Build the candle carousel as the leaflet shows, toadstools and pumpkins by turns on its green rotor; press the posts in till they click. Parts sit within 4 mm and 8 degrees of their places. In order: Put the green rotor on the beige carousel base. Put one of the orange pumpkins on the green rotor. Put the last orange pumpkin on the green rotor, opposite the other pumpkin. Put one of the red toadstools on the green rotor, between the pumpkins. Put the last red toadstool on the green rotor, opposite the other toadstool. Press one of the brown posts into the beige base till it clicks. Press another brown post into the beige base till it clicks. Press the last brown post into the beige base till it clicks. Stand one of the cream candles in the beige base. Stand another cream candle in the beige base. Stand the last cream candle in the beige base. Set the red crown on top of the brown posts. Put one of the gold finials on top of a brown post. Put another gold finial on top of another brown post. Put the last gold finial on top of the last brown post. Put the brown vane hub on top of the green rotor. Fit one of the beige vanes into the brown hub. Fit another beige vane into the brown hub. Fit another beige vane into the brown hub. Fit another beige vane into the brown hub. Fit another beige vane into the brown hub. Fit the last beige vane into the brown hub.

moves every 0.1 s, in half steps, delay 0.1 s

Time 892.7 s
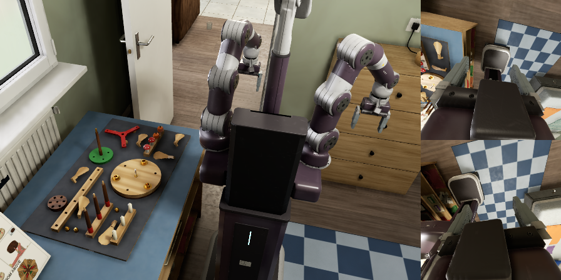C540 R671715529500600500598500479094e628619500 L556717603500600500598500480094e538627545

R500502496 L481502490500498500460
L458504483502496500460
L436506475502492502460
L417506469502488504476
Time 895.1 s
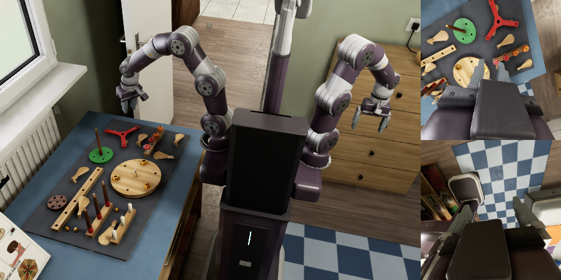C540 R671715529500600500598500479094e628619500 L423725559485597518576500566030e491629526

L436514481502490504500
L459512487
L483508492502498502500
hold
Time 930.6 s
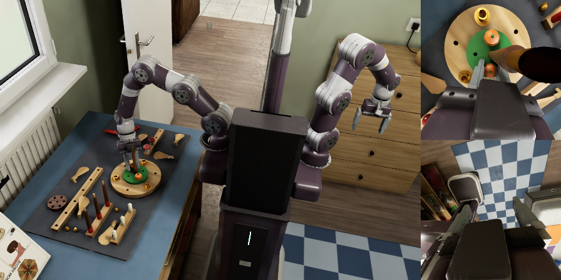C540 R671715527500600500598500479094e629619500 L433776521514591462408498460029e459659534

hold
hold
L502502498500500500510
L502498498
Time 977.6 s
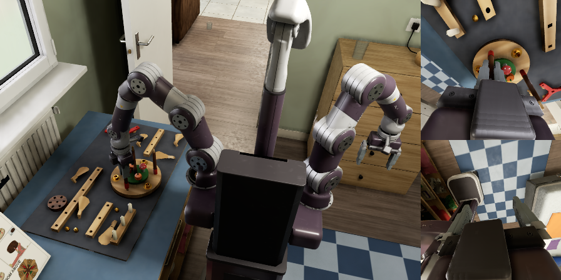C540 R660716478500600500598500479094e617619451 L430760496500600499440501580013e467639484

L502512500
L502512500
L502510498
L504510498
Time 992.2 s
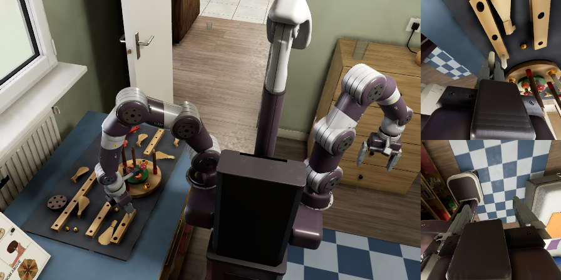C540 R660716477500600500598500479094e617619451 L442765460520597514440501580012e461644455

L552480598502496500500
L534492614502490498500
L519500623504486498500
L510508614504486500500
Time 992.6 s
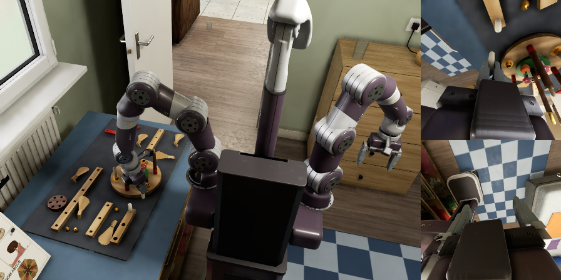C540 R660716477500600500598500479094e617619451 L451761482520597514437502577012e468639468

L508512595504486500500
L507516569
L503518545504496500500
R504502500 L502512522
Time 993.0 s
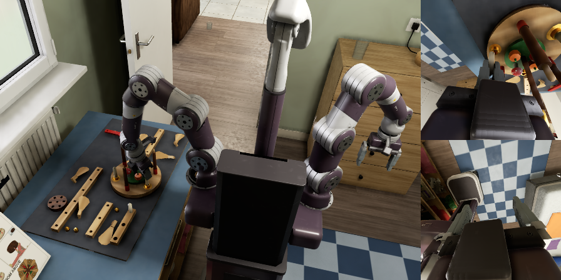C540 R660716477500600500598500479094e617619451 L452764500518597516431501572012e468641481

L503506506502498500500
L504502500
hold
hold
hold
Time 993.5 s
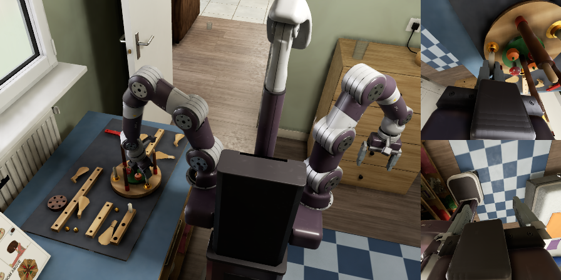C540 R660716477500600500598500479094e618619451 L451765502518597517430501571012e467642483

L504504500
L504508498
L504512498
L504512500
L502510500
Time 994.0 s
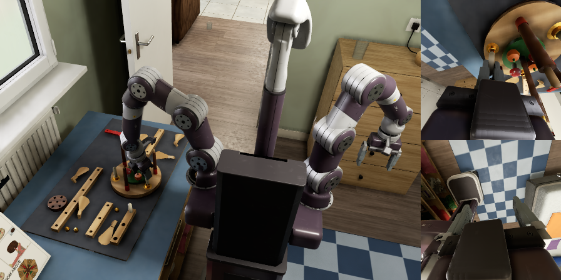C540 R660716477500600500598500479094e617619451 L451767502518597517430501572012e466643483

L502510500
L504512500
L506514499
L506514499
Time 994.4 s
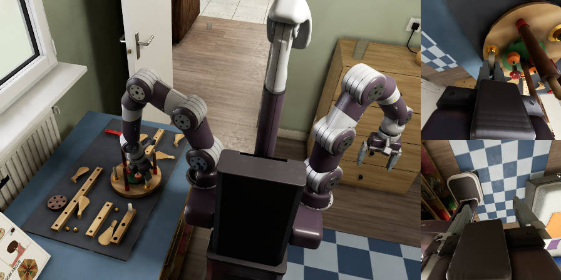C540 R660716477500600500598500479094e617619451 L451769502518597517430501572012e465645484

L504512500
L504510500
hold
R504504496 L504502498
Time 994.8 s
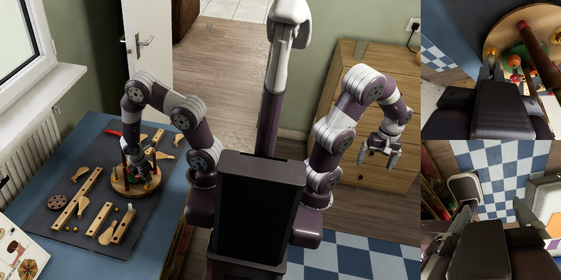C540 R660716477500600500598500479094e617619451 L451771502518597517430501572012e464647484

hold
hold
L506502501
hold
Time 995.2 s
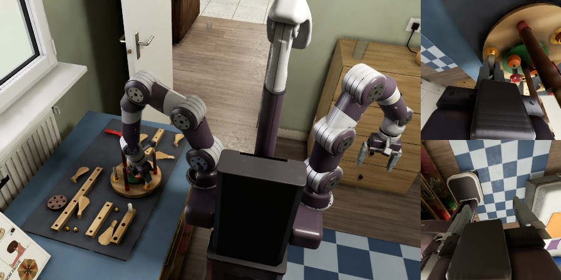C540 R660717476500600500598500479094e617619451 L451771502518597517430501571012e464647484

hold
L506502501502500500518
hold
hold
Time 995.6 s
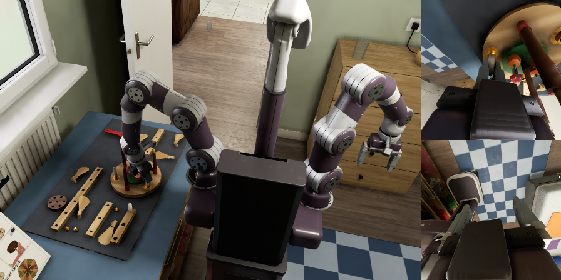C540 R660717476500600500598500479094e618619451 L451771502518597517430500571029e464647484

hold
L504496500
L504478500
L504460498
R504502500 L501454492
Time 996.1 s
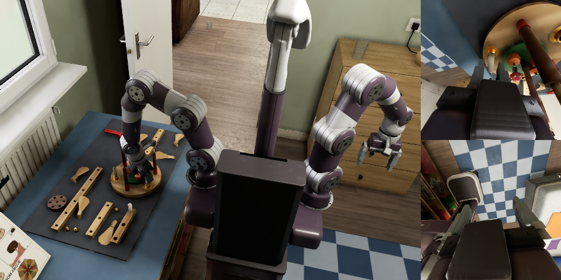C540 R660717477500600500598500479094e618619451 L451769502518597518430500571030e465645483

L498458484
L488472462
L479490437
L467504414
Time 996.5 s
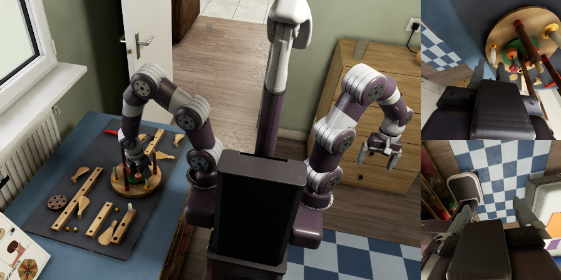C540 R660717477500600500598500479094e617619451 L450760498518597518430500571030e470638479

L463514399500500500500
L466520404500500500500
L474522421
L484524446
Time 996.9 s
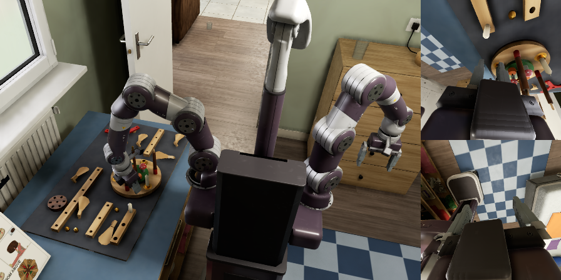C540 R660717476500600500598500479094e617619451 L442762478518596519430499571030e464641466

L494524467
L500516486
hold
L504502500
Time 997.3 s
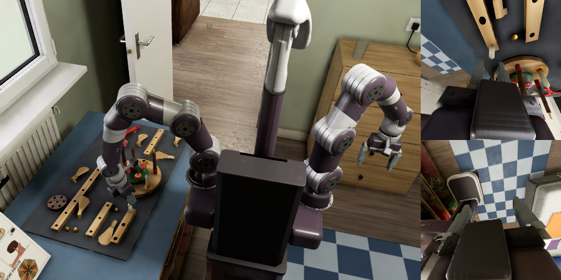C540 R660717476500600500598500479094e617619451 L439766470518597519430500571030e460645461

hold
hold
L502516498
L502534498
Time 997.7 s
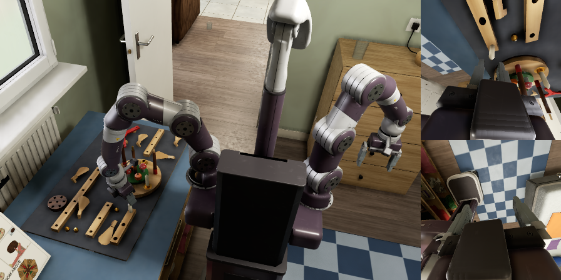C540 R660717476500600500598500479094e617619451 L439766470518597518430500571030e460645461

L502542498
L502542500
L504534500
L504524500
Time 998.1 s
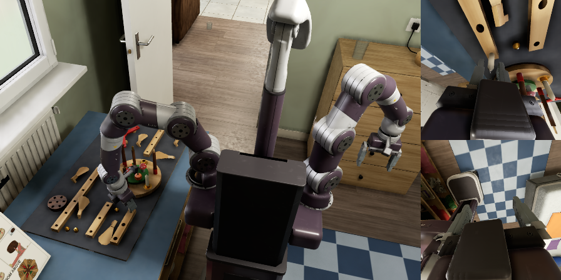C540 R660716476500600500598500479094e617619451 L439775470519597518430500572030e455651460

L504512500
hold
hold
L504500500500500502470
hold
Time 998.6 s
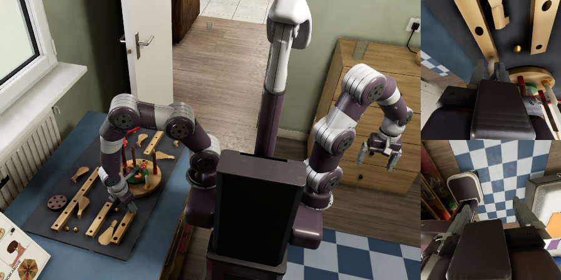C540 R660717476500600500598500479094e617619451 L439777470518597518430500571030e454654460

hold
hold
L504498500
L504482500
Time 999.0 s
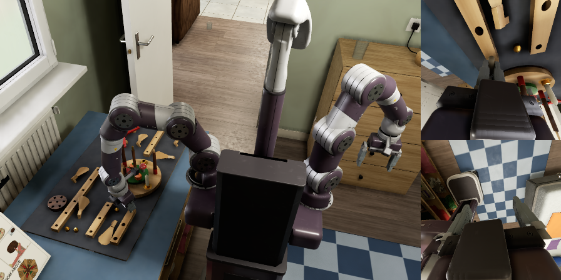C540 R660717476500600500598500479094e617619451 L439777470518597518430500571012e454653460

L506464501
L511450507
L516444520
L522440541
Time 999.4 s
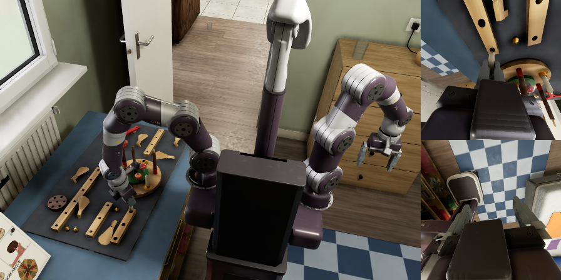C540 R660717476500600500598500479094e617619451 L440769471517597518430499571012e459647461

L525438563
L525434581
L526432593
L523430599
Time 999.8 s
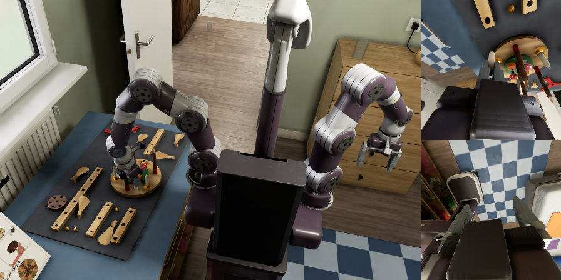C540 R660717476500600500598500479094e617619451 L444754485517597517430500571012e470636469

L519434603
L519442607
L514450610
L511468604
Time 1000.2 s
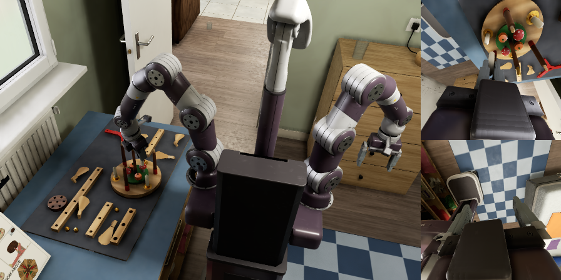C540 R660717477500600500598500479094e617619451 L448741508517597517430500571012e481629478

L506488595
L501512583502500498500
L496536570
L489564559
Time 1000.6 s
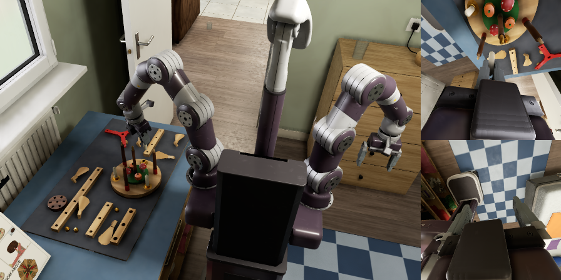C540 R660717477500600500598500479094e617619451 L447740527518597517430501572012e482630487

L485586549
L484590532
L486582521
L491564509
